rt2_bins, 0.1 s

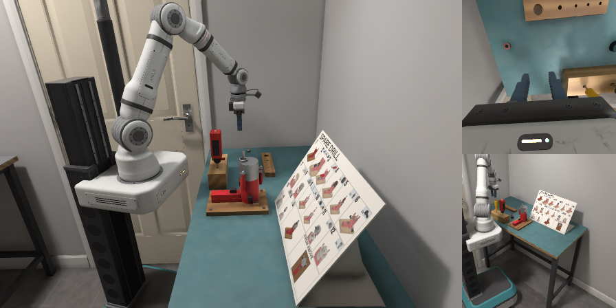R 338 400 168, 0 -2 -100, 26 -97 1, 35. Camera 667 -790 564, -28 88 -39, 96 28 -5

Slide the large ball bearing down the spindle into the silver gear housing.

0 131 145 114 128 128 128 174
